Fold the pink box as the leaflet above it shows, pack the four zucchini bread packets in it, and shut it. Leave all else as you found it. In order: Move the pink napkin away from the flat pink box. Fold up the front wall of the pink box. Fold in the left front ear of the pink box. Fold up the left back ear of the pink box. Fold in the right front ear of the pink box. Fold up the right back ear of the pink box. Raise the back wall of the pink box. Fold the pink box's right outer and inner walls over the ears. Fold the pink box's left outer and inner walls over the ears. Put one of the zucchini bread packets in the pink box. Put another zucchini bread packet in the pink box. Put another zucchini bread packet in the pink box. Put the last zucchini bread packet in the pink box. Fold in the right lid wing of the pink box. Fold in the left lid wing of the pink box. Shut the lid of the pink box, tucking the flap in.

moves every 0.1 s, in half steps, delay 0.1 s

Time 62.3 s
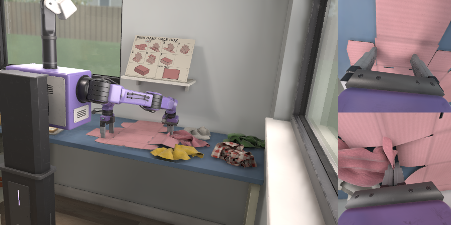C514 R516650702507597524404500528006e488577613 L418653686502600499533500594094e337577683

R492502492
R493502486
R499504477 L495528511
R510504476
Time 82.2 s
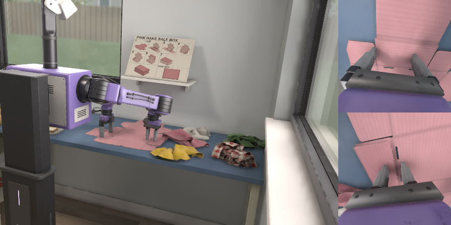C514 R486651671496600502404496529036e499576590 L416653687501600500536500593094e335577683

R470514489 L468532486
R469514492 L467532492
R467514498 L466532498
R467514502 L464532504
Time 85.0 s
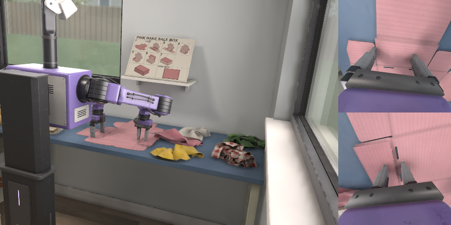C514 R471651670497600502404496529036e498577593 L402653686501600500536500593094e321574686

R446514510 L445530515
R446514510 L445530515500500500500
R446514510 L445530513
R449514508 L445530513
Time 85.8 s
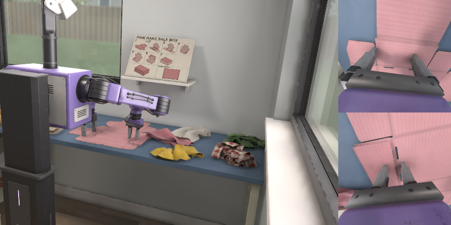C514 R459651672491599505405490529036e497578595 L389653689501600500536500593094e309573687

R511502498520500544500
R517504496522500546491
R521506497522498546500
R524510495522498544493
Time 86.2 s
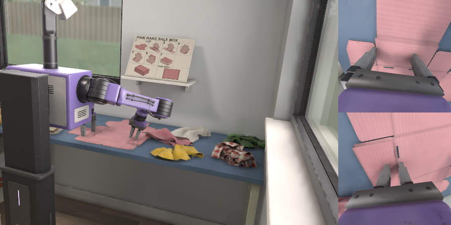C514 R460650672468593515410465526026e499579585 L389653689501600500537500593094e308573687

R531512493522498544500
R532512493523498543493
R537514492521496542500
R539512493521496540497
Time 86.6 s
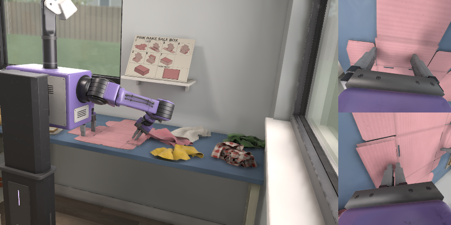C514 R462649671446580525421441519009e500580578 L389653689502600500537500593094e308573687

R539514491518496535500
R534512494514498526495e494520482
R530514495509498514500e495516486
R521512499504500507500e498510493
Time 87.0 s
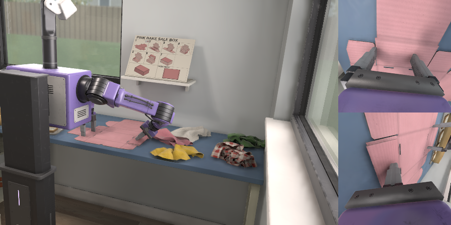C514 R465649670432566531433426511000e499582575 L389653689501600500537500593094e308573687

hold
hold
R515512499
hold
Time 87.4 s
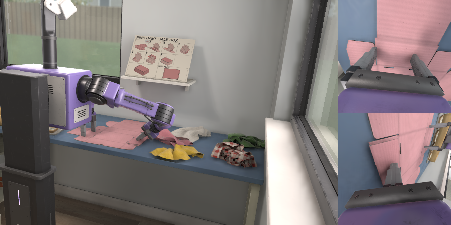C514 R466650669431564532435425510000e499583575 L389653689501600500537500593094e308573687

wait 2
R510512500 L493518504
R508512500 L493508504e492506498
R506512501 L500490502500498500500e490496500
R504510501 L510474500499496496493e492492500
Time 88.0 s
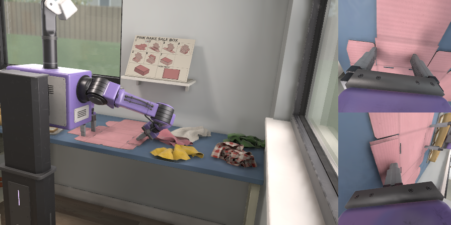C514 R466650669431564532435425511000e499583575 L389653689501600500536500593094e308573687

L543464494495494486500e506492501
L582460485494490476487e524500502
L613468476491488469500e541516500
L630474472489486462494e544522498
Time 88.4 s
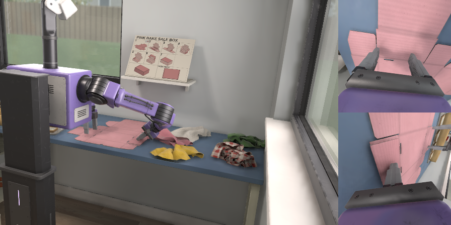C514 R467650670431565532434425511000e499582575 L397647687510599497533499595081e310573687

L637476471489484460500e548528495
L639476472488484458494e551528494
L640474472488484456500e554534490
L641474470488484456495e554534488
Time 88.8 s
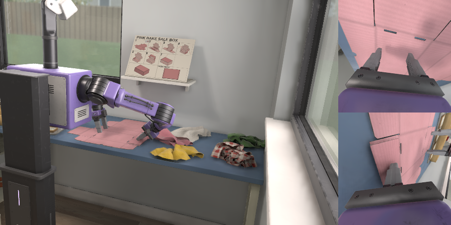C514 R467650670431565532434426511000e499582575 L417644683531595493525499597069e318577686

L637476471489486460500e559534486
L631482470492488465500e564532483
L620494472494490474500e573528479
L608510469e580524474
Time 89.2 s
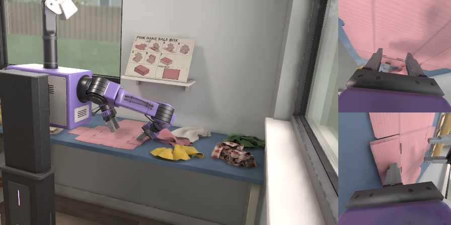C514 R467650670431565532434426511000e499582575 L437641678548587491518500598064e327582684

L600520469e586520469
L594526467e589518466
L590528468e588516462
L585528471e587516457
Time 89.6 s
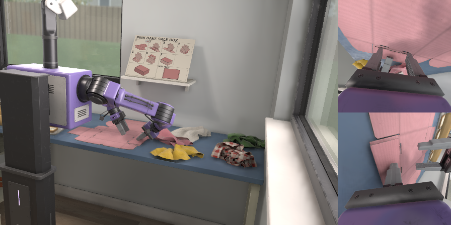C514 R467650670431565532434426511000e499582575 L451644674551585491517500599064e340584679

R500510500 L572532476
L556538481
L538540487
L525540492
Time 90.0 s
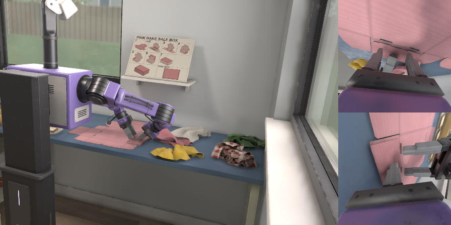C514 R467650670431565532434426511000e499582575 L461649670551585491517500599064e350587673

L513536497
L506532499
L506536499
L506540501
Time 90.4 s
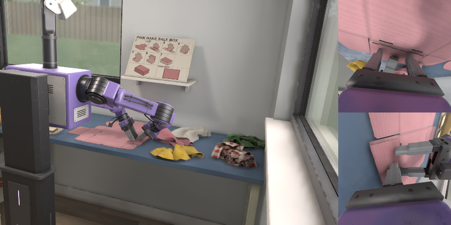C514 R467650670432566532433426511000e499582575 L462650670552585491517500599064e352587672

hold
hold
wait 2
R511506498496498499500 L504540501
R523498497497500497500
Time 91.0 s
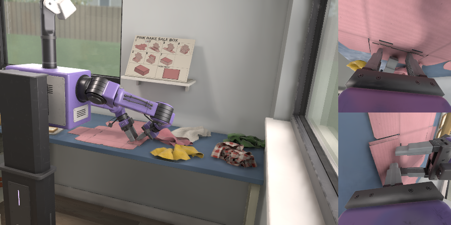C514 R467650670432566532433426511000e499582575 L462650670552585491517501599064e352587672

R541488493496500493500 L502538500
R560478492497502489510
R574468500494502484500 L498536501
R579462507491502477521
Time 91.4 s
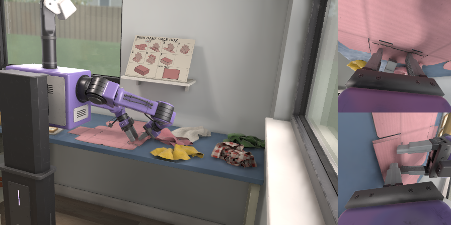C514 R472647668435569531431429512010e500579573 L462650669553584491517501599064e352588672

R587456523489504470500
R588452536488506464515e504480526
R585456549487506462500e500488541
R576466562487506462510e496496559
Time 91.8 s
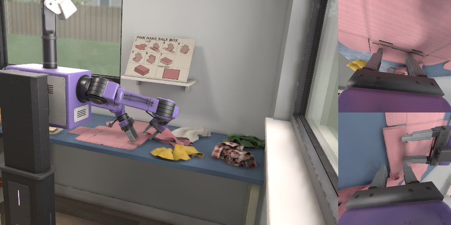C514 R484641671447579529421441517045e501576576 L462650669553584491517501599064e352588672

R563482573488506464500e491502572
R548496582490506467505
R536504579491504471500
R527508568492504475500
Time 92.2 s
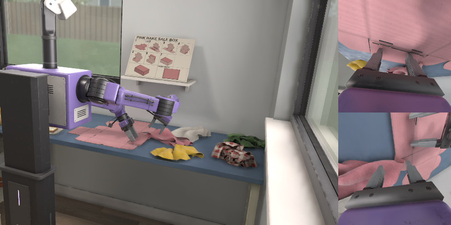C514 R493637681463589525412457522060e499576587 L462650669553584491517501599064e352587672

R518508545
R510506527
hold
hold
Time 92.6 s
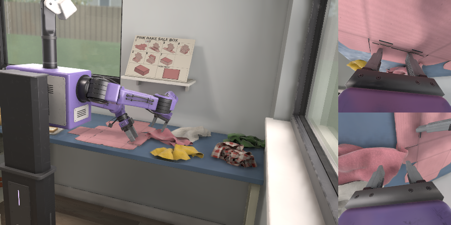C514 R495637688471593523409466525060e498576593 L462650669553584491517501599064e352587672

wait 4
R506506501
hold
hold
hold
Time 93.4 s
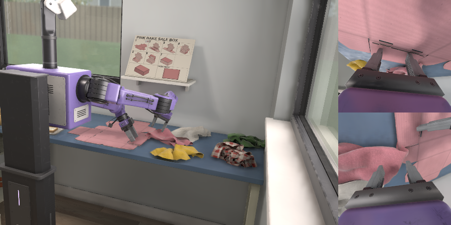C514 R495637688472593523409466525060e498576593 L462650669553584491517501599064e352588672

hold
R504510507496500493500
R503516513491502486500
R504524519483502475500
R503532523477504468500
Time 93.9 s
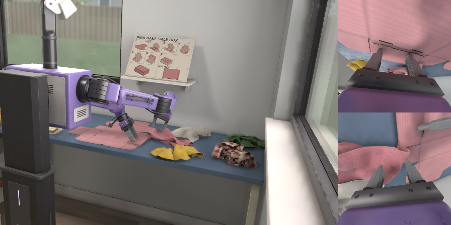C514 R495639688477595520408472526060e497576596 L462650669553584491517501599064e352587672

R505536522473504467500
R504542517473502469500e469506560
R505544514476502473500e468512554
R504548507479500478500
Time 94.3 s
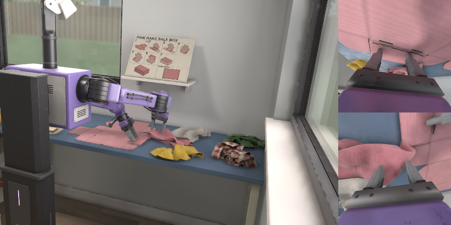C514 R495644691493600507405491530060e493576605 L462650669553584491517501599064e352587672

R505546505485500486500
R503540503490500491500
R503534503
R503528503
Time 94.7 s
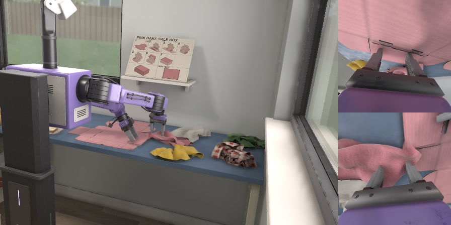C514 R495650691500600500405500531060e490578610 L462650669553584491517501599064e352587672

R503520503
hold
hold
R503508503500500500490
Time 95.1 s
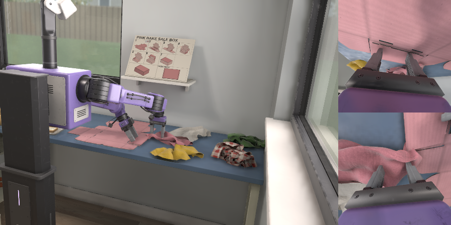C514 R495651691500600500405500530060e489579610 L462650669553584491517501599064e352588672

R503508503500500500490
R503506503500500500490
hold
hold
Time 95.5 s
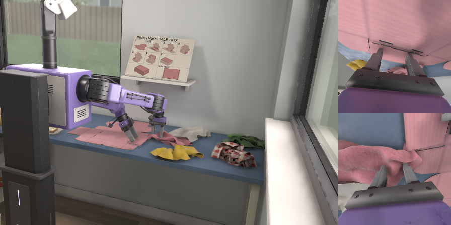C514 R495652691500600500405500530044e489579610 L462650669553584491517501599064e352588672

hold
R505506503498500500490
hold
hold
hold
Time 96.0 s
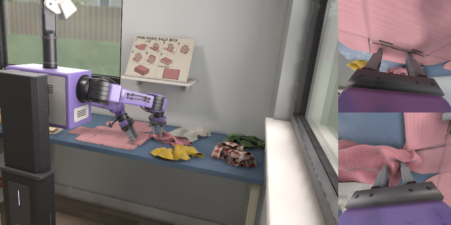C514 R495652691500600500405501530034e489579610 L462650669553584491517501599064e352588672

hold
R503506503500500502490
hold
R503506503500500502497
hold
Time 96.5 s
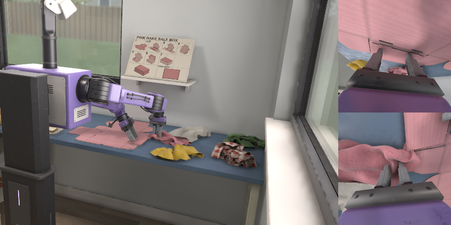C514 R495652691500600500405500530022e489579610 L462650669553584491517501599064e352588672

hold
hold
R503504503500500500490
hold
R503506503500500500497
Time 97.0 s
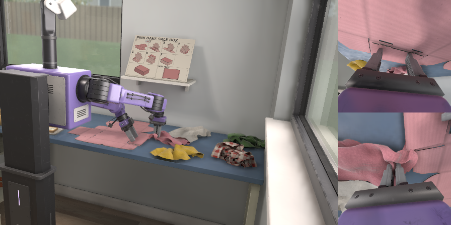C514 R495652691500600500405500530012e489578610 L462650669553584491517501599064e352588672

hold
R505508503500500500503
R505508503500500500495
hold
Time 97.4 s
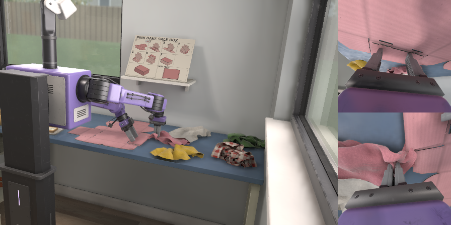C514 R495652691500600500405500530010e489578610 L462650669553584491517501599064e352588672

hold
hold
hold
hold
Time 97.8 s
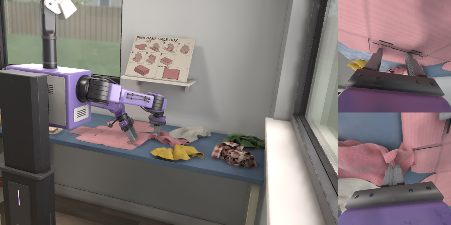C514 R495651692499600500405499531004e489578610 L463650669553584490517501599064e352588672

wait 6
R508506502
R510504502
R512502501
R516498502
R520496503
R522496503
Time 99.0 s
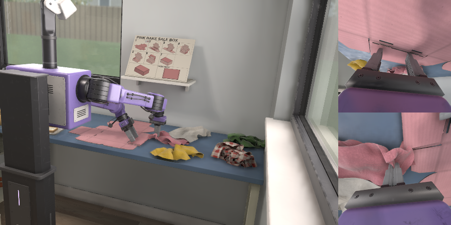C514 R495651692499600500405499531004e489578610 L463650669553584490517501599064e352588672

R524498502
R524498502
R529500501
R531500501
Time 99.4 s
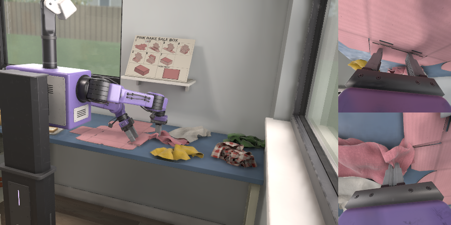C514 R497650692499600500405499531004e489578610 L463650669554584489518501598064e352588672

R531500501
R531500501
R528500503
R530500503
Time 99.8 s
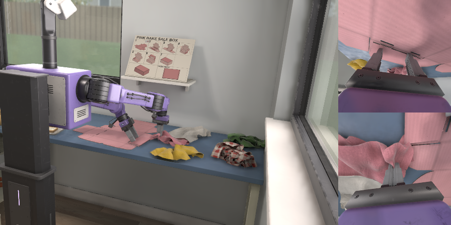C514 R499649691498600500405499531004e489577611 L463650669554584489516502599063e352588671

R532500504
R532498506
R503504505500500500500 L503504503500500500500
R499504506500500498500
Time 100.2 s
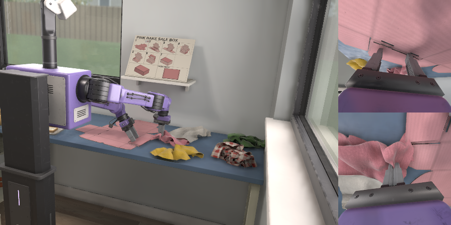C514 R501649691497600499405498531004e489577611 L463650669554583489515503599063e352588671

hold
R501502504 L500504500501502502500
hold
hold
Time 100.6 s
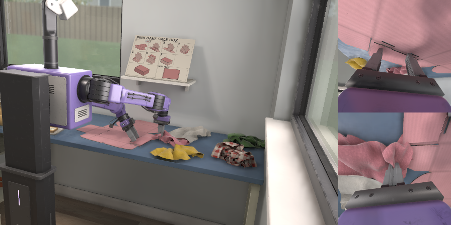C514 R501650691498600499405499531004e489577611 L464650670554583489515504599064e352588672

hold
hold
R501500502500500498500
R501500504501500496500
L498508500
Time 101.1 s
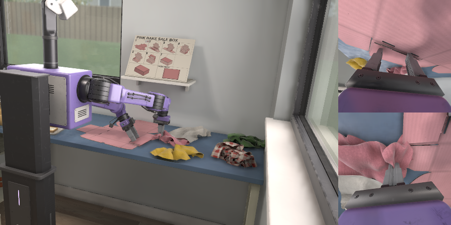C514 R501650691499600499405499531004e489577611 L464650670554583489515504599064e352588672

R504498501504500499500 L498510500
R505498497510502502500
R508496492519506507500 L498510500
R507494487525510508500 L498510500
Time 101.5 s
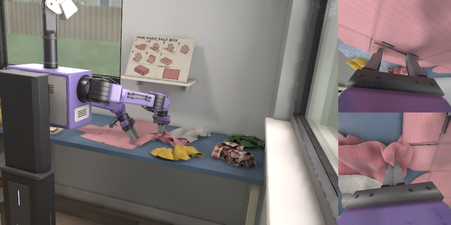C514 R501650691498600503405498532004e491577608 L464650669554583489515504599064e352588672

R510492484531512509500
R509490482533512510500
R509490482534512512500
R509488482534512512500
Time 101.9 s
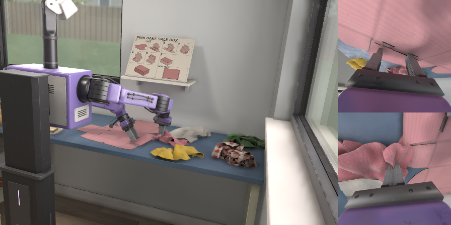C514 R502648689494598519408488537004e497576597 L464650669554583488515504599064e352588671

R509490482534508512500
R507490481536504513500
R507490481536498513500
R505490481538494513500
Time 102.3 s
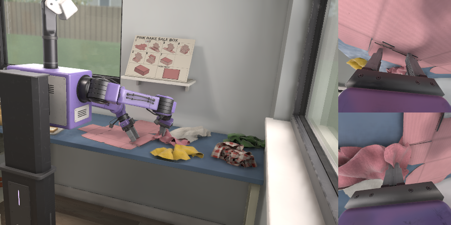C514 R503647686489593536410475536004e500576585 L464650669554583488516504599064e352588671

R503490478538490513500
R503490478538490513500
R503490480533490510500
R504492484527492509500
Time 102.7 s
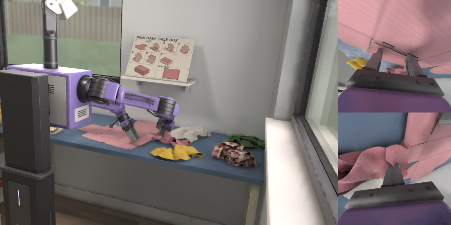C514 R503645683481583552411463526004e501575575 L464650669554583488516504599064e352588671

R505494489
R506498493510498502500
hold
hold
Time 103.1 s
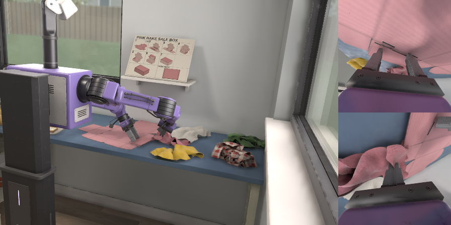C514 R503645681478579558411459522004e501574572 L464650669554583488516504599064e352588671

hold
hold
L499508506501500502500
L498508508498500501500
L498506508493500502500
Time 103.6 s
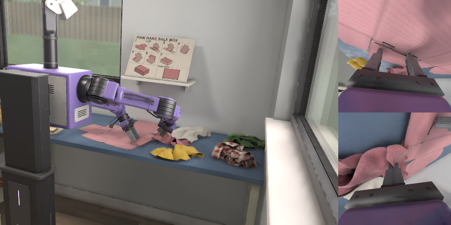C514 R503645681478578558411459521004e501574571 L464650669554583487516505599064e352588671

L498504508489500503500
R502500500 L496504507489500503500
L499506506489500503500
R501504496
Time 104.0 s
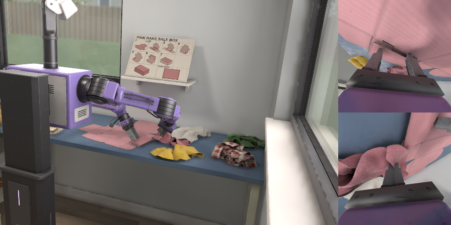C514 R503645681478579558411459522004e501574571 L464650669553583482516512598064e353588671

R502508490500502500500 L497512505
R504512484500504500500 L497514505
R504514483500506500500 L497516505
R505516481498506500500
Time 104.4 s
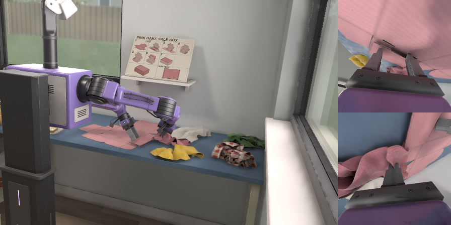C514 R503646680479578559412459523004e502574570 L464650669553582480516513598064e353589670

R505516481 L497518505
R507518479498504500500
R510516478
R510518476 L497516505499500504500
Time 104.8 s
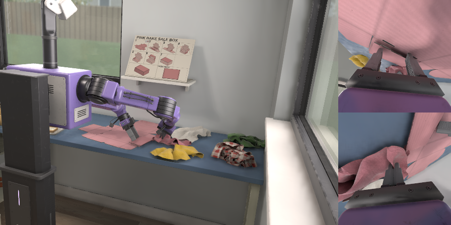C514 R503647677480578560413458525004e502573568 L464650669554582481516513598064e353589670

R512516474
R514516475497500497500
R516516477
R519516482
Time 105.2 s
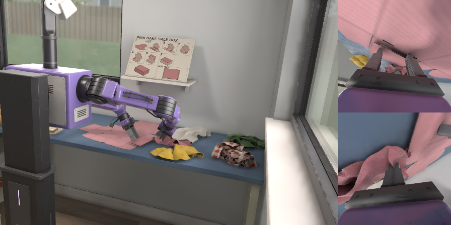C514 R504648674480577560413458525005e502572566 L464650669554582480517513598064e353589670

R522514487 L498518510
R525514490
R527512490
R525512492
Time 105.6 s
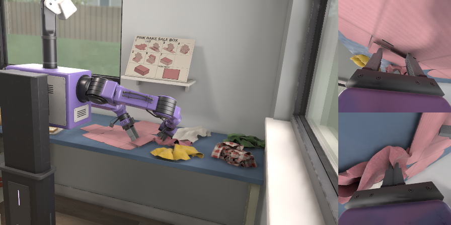C514 R505648673479577560413457525005e502572565 L464650668554582479517514598064e353589670

R525512492
hold
R518512494
hold
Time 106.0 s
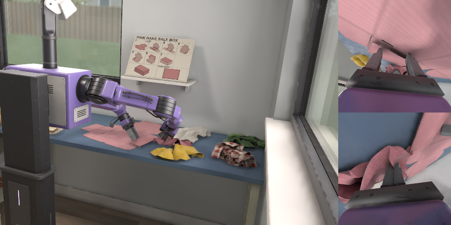C514 R506648673479577560413457525005e502572565 L464650668554582479517514598063e353589670

hold
L493518513501502504500
R515510496 L491518512501508504500
R515508496 L487518513501516504500
R514506495 L482518514502522507500
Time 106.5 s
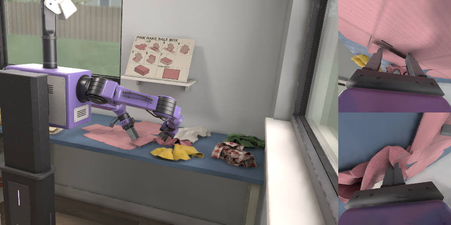C514 R506648673479577560413457525005e502572565 L464650668554581477520514597063e353589670

R514504495 L480518514502526507500e504510491
R514502495 L478518513502530507500
L476518513501530504500
R511502497 L476518513501530504500
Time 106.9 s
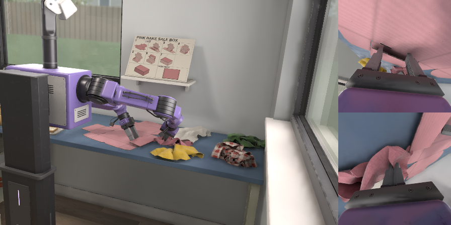C514 R507648673479578560413458525004e502572565 L462650669549582470535513593063e354590669

L476518513501526504500
L476518513503524505500
L474518512505516505500
L474518512505508505500
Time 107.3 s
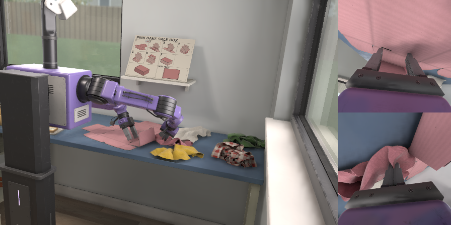C514 R507648672480578559413458525004e502572565 L460650669545582464548512587064e355590668

L474518514507502504500
L474520514
L474520514507498504500
L474518512505498503500
